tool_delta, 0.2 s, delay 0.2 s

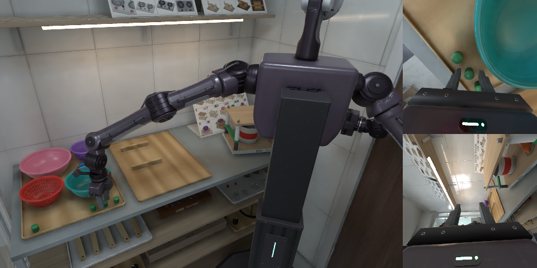R 590 508 1124, -87 -2 50, -1 100 3, 44. L -388 795 855, 0 100 0, 11 0 99, 42. Base. Camera 823, 1 48 88, 100 -2 0

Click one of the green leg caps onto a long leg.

R500500500500500500500 L499500505500500500461 B500500500
